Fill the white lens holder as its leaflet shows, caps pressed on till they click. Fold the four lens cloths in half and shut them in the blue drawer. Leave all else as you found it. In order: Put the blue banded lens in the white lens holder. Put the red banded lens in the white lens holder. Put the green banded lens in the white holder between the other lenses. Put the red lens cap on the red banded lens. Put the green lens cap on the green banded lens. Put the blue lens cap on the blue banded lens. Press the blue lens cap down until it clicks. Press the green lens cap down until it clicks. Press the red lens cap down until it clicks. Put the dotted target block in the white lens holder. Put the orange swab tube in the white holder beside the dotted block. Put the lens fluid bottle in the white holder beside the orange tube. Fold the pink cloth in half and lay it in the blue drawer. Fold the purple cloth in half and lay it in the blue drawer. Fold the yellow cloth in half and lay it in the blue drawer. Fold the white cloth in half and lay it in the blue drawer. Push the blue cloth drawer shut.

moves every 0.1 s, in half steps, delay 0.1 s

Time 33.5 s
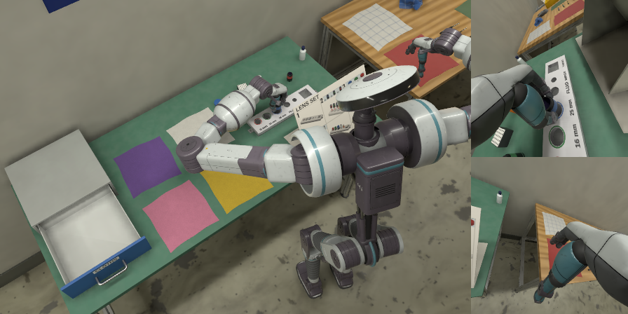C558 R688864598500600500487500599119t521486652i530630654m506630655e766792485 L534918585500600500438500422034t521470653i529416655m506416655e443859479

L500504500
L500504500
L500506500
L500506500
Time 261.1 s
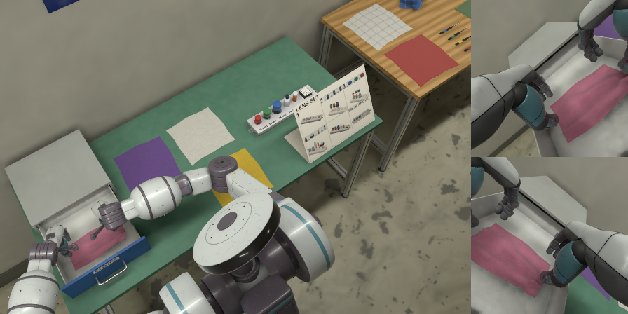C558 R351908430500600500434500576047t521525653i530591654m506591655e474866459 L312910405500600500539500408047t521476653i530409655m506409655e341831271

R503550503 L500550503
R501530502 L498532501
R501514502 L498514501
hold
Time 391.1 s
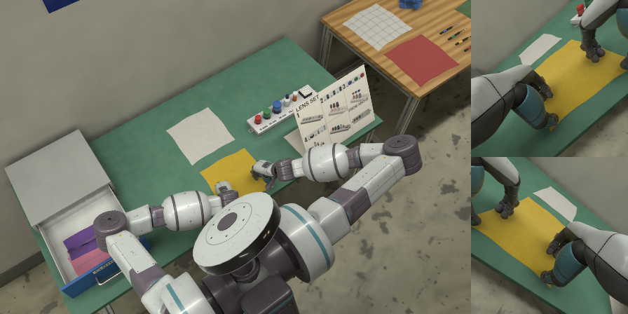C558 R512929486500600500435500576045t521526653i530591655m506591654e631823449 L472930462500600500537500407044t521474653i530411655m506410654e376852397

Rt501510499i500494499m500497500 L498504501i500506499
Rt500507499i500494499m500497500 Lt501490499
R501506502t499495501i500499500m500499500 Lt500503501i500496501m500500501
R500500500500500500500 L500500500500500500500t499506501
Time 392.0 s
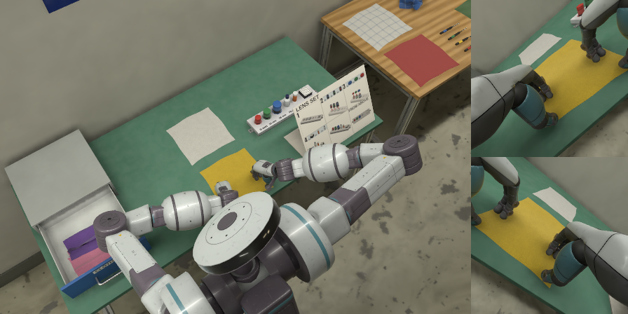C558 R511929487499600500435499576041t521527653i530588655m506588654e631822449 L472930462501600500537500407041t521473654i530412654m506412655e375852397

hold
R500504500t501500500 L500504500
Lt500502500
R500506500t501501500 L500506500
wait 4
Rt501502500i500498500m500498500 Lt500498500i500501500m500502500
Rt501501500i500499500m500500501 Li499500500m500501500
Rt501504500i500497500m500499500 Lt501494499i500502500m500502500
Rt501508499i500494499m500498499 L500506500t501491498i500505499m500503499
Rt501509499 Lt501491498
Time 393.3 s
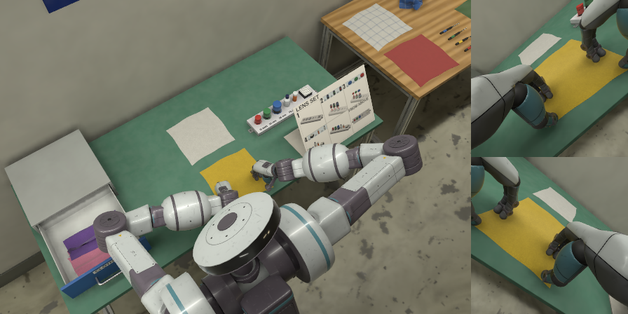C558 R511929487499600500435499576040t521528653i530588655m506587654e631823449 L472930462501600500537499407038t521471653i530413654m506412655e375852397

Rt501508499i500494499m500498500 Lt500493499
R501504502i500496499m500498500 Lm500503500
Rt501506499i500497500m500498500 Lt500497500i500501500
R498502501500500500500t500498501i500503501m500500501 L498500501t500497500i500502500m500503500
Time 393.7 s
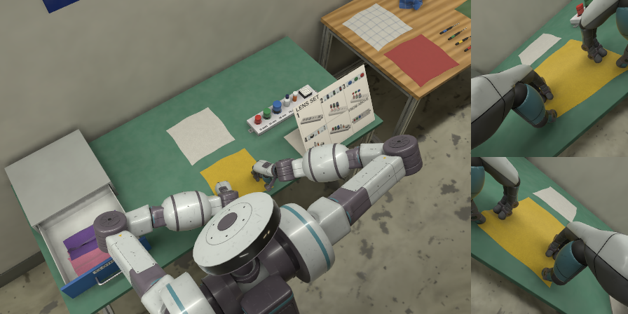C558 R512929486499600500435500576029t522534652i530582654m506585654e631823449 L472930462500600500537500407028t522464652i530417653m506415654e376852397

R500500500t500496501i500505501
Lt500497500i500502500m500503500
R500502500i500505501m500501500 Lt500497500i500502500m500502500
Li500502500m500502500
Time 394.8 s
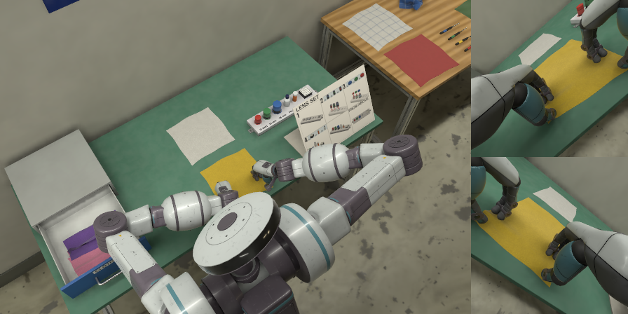C558 R511929487499600500435499576035t521530653i530586655m506585654e631822449 L472930462501600500537500407021t521461652i530420654m506420654e376853397

hold
Ri500500501
Rt499499501
hold
Ri500499500m500499500 Lt500503501
Rt500501500i500498500m501500500 Lt500504501m500500501
Rt500505499i500495499m500499500 Li500498500m500499501
Rt501509498i500493498m500498499 Lt500505501m500498500
R500506500t501510498i500492498m500497499 Lt500506501i500498500m500498500
Li500498500
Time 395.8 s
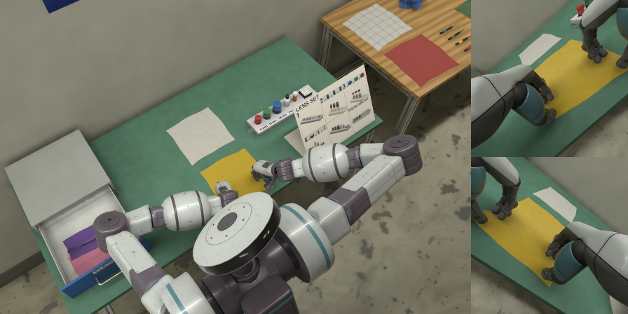C558 R511929486499600500435500576029t521534653i530582654m506584654e631823449 L472930462501600500537500407022t521461652i530419654m506419654e376853397

Lt500507501m500498500
Ri500499500m500499500 Lt500508502i500498501m500498501
Lt500509502
Lt500509502
Rt500502500 Lt500509501
Ri500501501 Lt500505501i500501500m500501500
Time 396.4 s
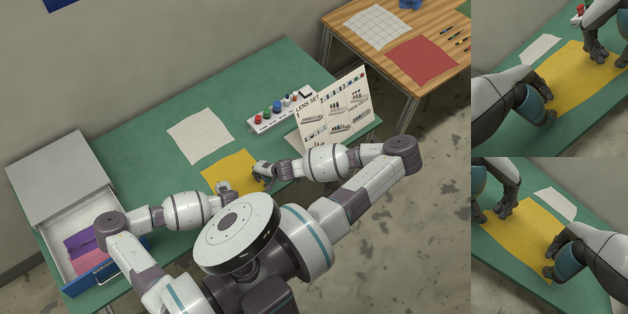C558 R512929486499600499435500576022t522537652i530577653m506582653e631823449 L472930462501600500537500407027t522465653i530418655m506417655e376853397

R500504503t500505499i500499500m500499500 Lt500501500
Ri500498500m500498500 Lt500495499i500503499m500501499
Rt501506499 Lt500492498i500505498m500502499
R500506503i500498500 Lt501492498
Rm500499500 Lm500502500
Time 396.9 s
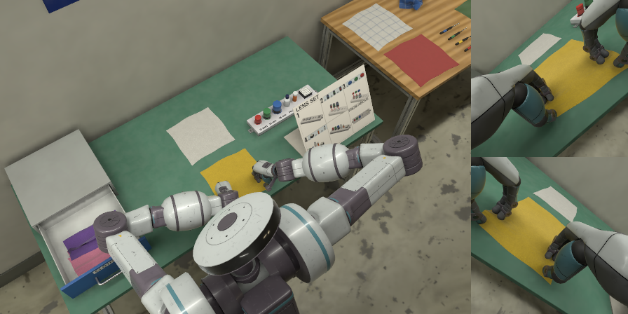C558 R512929486499600499435500576018t522539652i530576654m506580654e631823449 L472930462501600500537499407023t521463652i530422653m506419654e376853397

Rt500505499i500498500m500499500 Li500502500
Rt500504499 Lt500497500
Rm500499500
Rt500501500i500501500 Lt500497500
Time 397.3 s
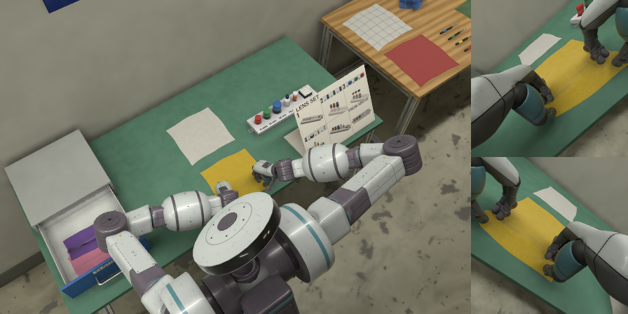C558 R511929486499600500435500576014t522542652i530574654m506579653e631823449 L472930462501600500537500407017t522459652i530424653m506421654e376853397

Rt500498501 Li500502500m500501500
Lt500496499m500502500
Rt500501500i500499500m500499500 Lt500495499i500504500
Rt500505499i500497499m500498500 Lt500494498m500503499
Lt500494499i500504499
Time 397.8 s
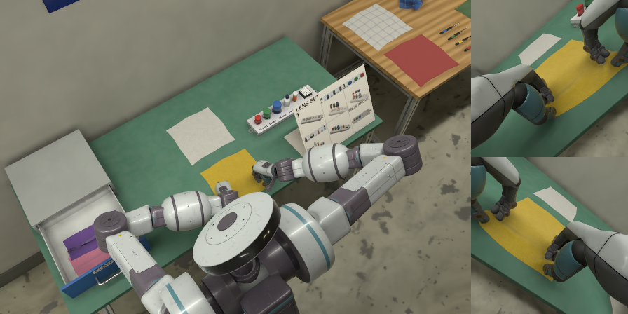C558 R511929486499600500435500576013t522543652i530574653m506578654e631823449 L472930462501600500537500407013t522457652i530425654m506422654e376853397

R500506500i500497500m500498500
Rt500505499i500498500 Lm500501500
Ri500498500m500498500 Lt500497499i500503499m500502500
R500506503
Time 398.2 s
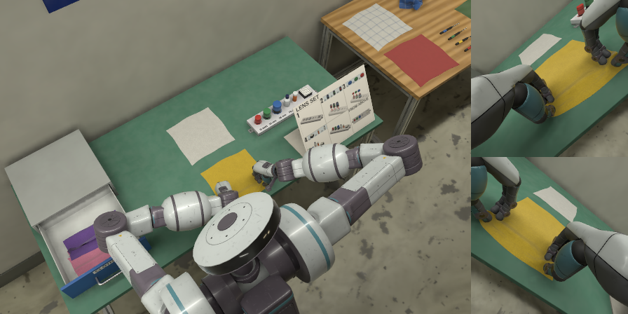C558 R512929486499600500435500576009t522545651i530571653m506577654e631823449 L472931462501600500538500407008t522453651i530426653m506424653e376853397

Rt500502500 Lt500498500
Rt500500501i500501500 Lt500499500
Rt500499500
Rt500503499i500499500m500498500 L500506500t500497499i500504499m500501500
Rt500504499i500497500m500497500
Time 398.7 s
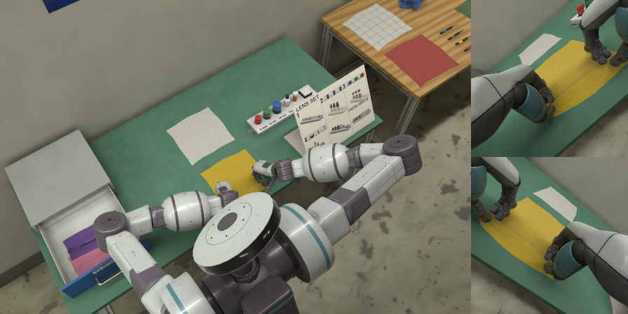C558 R511929486499600500435500576007t522546652i530571653m506576654e631823449 L472931462501600500538500407007t522453651i530427653m506425653e376853397

Rt500505499
Lm500501500
Rt500501500
Rt500498501i500501501
Rt500497501i500502501m500499500
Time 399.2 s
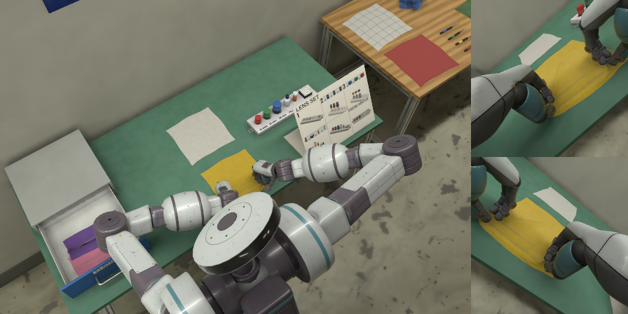C558 R511929487499600500435499576002t522549651i530568653m506574654e631823449 L472931462501600500537500407006t522453651i530428653m506426653e376853397

Rt500496501
hold
Rt500496501
Ri500503501
Rt499496501
Rm499500500
hold
hold
Rt500496502
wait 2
R503502500 L500500497
R503494500499500498500 L499492498
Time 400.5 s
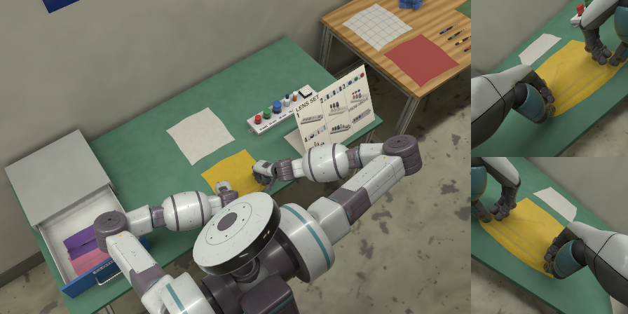C558 R511929487499600500435499576004t522548652i530570654m505574654e631823449 L472931462501600500537500407006t522453651i530428653m506426653e376853397

R504486502 L500486500t500497499m500501500
R503482503t500497500i500503500 L500482500
R503488500 Li500501500
Rt500498500 Lt500499500i500501500
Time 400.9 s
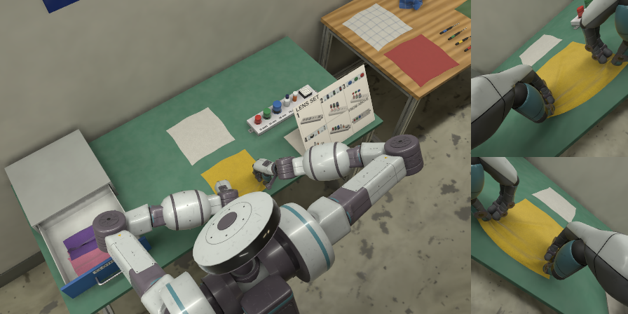C558 R512926487500600499435500576010t522543653i530573654m505574654e632822448 L472928462501600500537500407001t522450650i530430652m506427653e375852397

L498500501498498501500
Lt499508503i500494502m500498501
Lt499509503i500495502m500499501
Lm500499501
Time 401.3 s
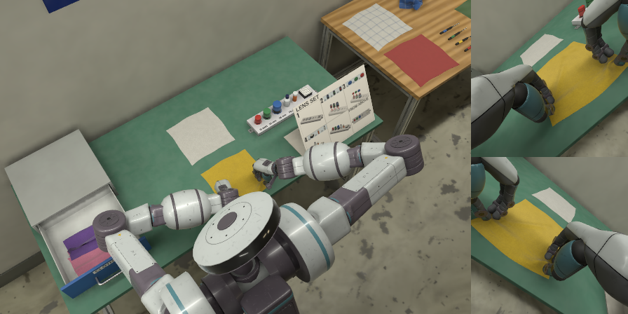C558 R512926487500600499435500576012t522542653i530574654m505574654e632821448 L472927462500600499538499408006t522453652i530428654m506426653e375852397

R500500500t500497500i500503501m501503501 L500500500t500507501i500496501m500497501
R498500501t500493500i500507501m501507501 L498500501t500508500i500493500m500493500
R497500505t500490500i500510500m500510500 L498500504t500510500i500490500m500490500
R497500505t500489500i500511500m500511500 L497500505t500511500i500489500m500489500
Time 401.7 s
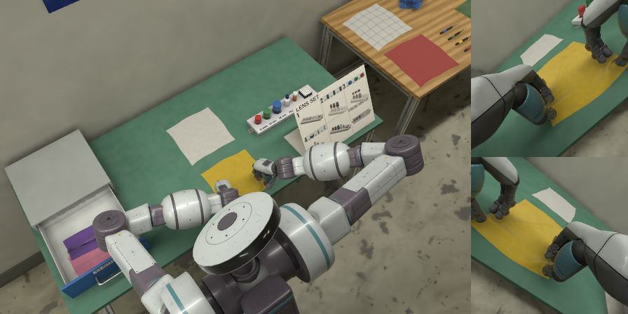C558 R512926487500600499435500576021t521538653i530579655m506579655e632821448 L471927462500600499538499408021t521463653i530421655m506421654e375851397

R497500505t500489500i500511500m500510500 L497500505t500511500i500490500m500490500
R495498504t500493500i500507500m500507500 L497500505i500493500
R495498504 L498500504
R497500505502500499500 L498500504
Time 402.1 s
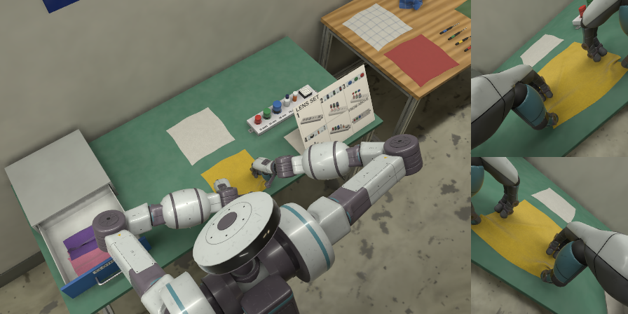C558 R511926488500600499435500576044t521526653i530590655m506590654e632822449 L471927464500600499538499408044t521474653i530410655m506410654e375851397

L498500504
R497500505 L497500505502500499500
hold
L498500501
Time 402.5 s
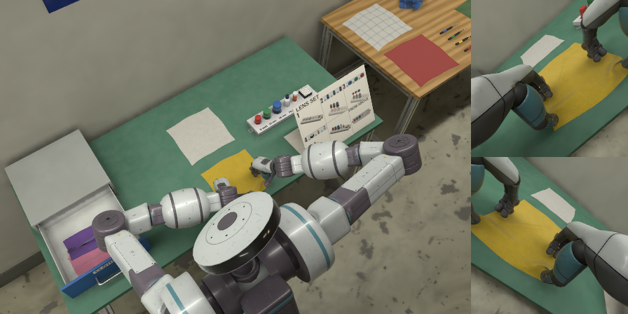C558 R510926489500600500435500576045t521526653i530591655m506591654e631822449 L470927465500600500538500408045t521475653i530409655m506409654e375851397

hold
R500500500
hold
R500502500 L502502499
R500506500 L500506497
R499510498500498500500 L502510496501498502500
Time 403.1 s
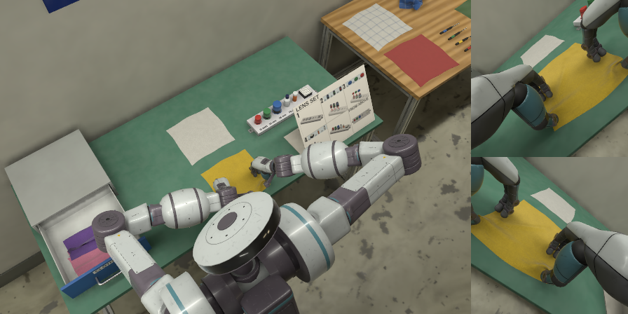C558 R510926489500600500435500576045t521526653i530591655m506591654e631822449 L470927465501600500538500408045t521475653i530409655m506409654e375851397

R499512498 L502510496
R502510499500498500500 L503510495
hold
hold
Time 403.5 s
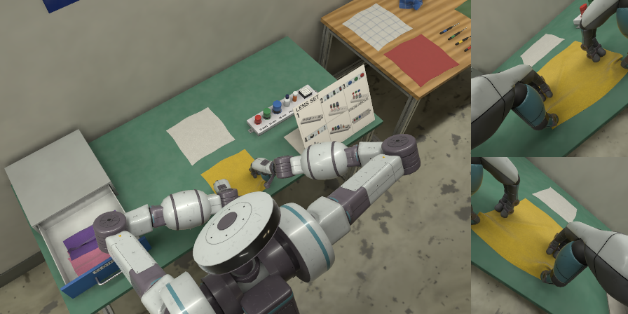C558 R510928489500600500434500575045t521526653i530591655m506591654e630823450 L471929464500600500539500408045t521475653i530409655m506409654e375853396

hold
R499502498
R500504500 L500504500
R500506500 L500506500
R500506500 L500508500
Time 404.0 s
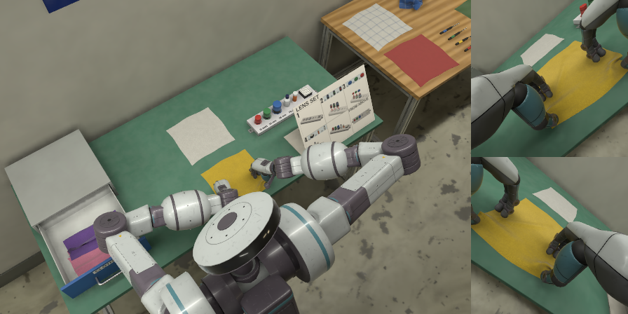C558 R510928489500600500434500575045t521526653i530591655m506591654e630823450 L471930464500600501539501408045t521475653i530409655m506409654e375853396

R500506500 L500506500
R500508500 L500508500
hold
hold
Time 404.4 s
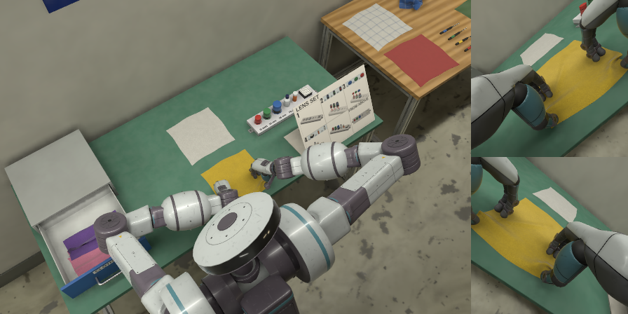C558 R510929489500600500434500575045t521526653i530590655m506591654e630823450 L471930464500600500539500408045t521475653i530409655m506409654e376854396

hold
hold
Rt500504500i500498500m500497500 Lt501497500i500503500m500502500
Rt500506500i500495500m500495500 Lt501495500i500505500m500504500
L498506501m500504500
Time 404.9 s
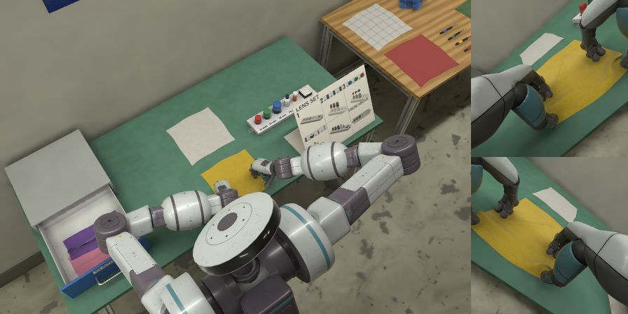C558 R510929489500600500434500575044t521526653i529590655m506589654e630824450 L471930463500600500539500408043t521474653i530411655m506410654e376854396

Rt500506500m500495500 Li500505500m500504500
R500506500t500506500i500494500m500495500 L498506504501498502500t500495500i500505500m500504500
Ri500494500m500495500 Li500505500m500504500
R501508502t501507499i500493499m500495500 L498508501i500505500m500504500
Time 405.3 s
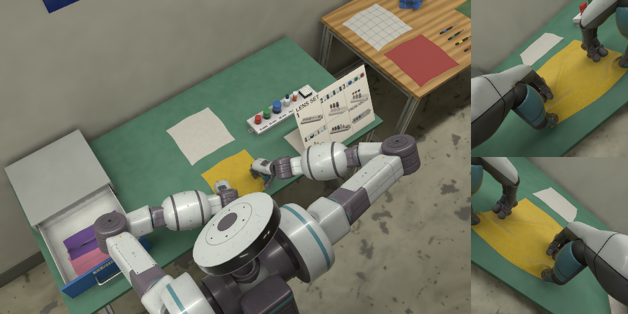C558 R510929489500600500434500575035t521531654i529588655m506583654e630824450 L471930463500600500539500408037t521474653i530416655m506416654e376854396

Rt500505499i500498499m500495500 Lt501493500i500505500m500504500
Rt500505499m500495500 Li500505500m500504500
Rt500504500m500495500 L497506503t501493500i500505500m500504501
Ri500499500m500495500 Lt501492499i500506500m500504500
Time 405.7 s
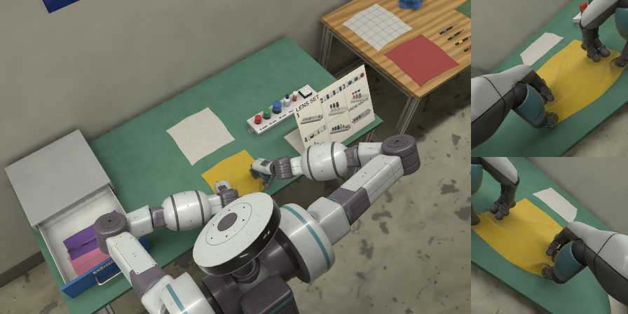C558 R510929489500600500434499575027t521535653i529587655m506577654e630824450 L471930463500600500540500408030t521472654i530422655m506420654e376854396

Rt500504500i500499500m500495500 L498508504501500502500t501491499i500506500m500505500
Rt500505500m500495500 Lt500490499i500506500m500506500
Rt500506500m500495500 Li500506500m500505500
Rt500506500m500495500 L497506505t501490499i500506500m500505500
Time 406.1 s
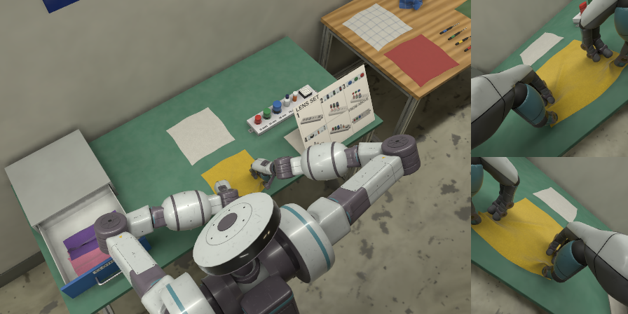C558 R510929489500600500434500575022t521537654i529588655m506571655e630824450 L471930463500600500539500408021t521469654i530429655m506427655e376854396

Rt500507499m500495500 Lt501490499i500506500m500506500
Rt500508499m500495500 Lt501491499i500507499m500505500
Rt500509499m500495500 L498508501t500492500i500506499m500506500
R500508503501500502500m500495500 Lt500492500m500506500
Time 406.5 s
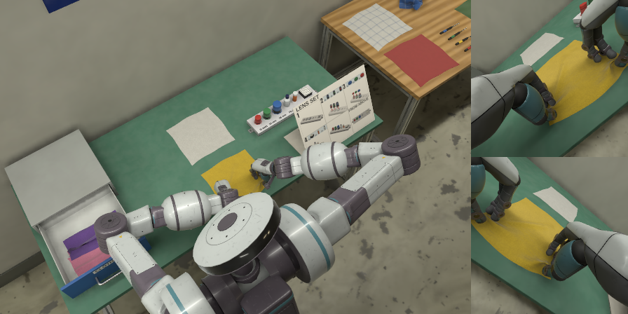C558 R510929488501600500434501575017t521539654i529587655m506565655e630823450 L471930463500600500539500408008t521463654i530437655m506433655e376854396

R498506504t500510499 Lt500491499
Rt501511499 Lt500490499m500504500
Rt501510499 Lt501489499
R500508503t501510499 L495508504t501488499
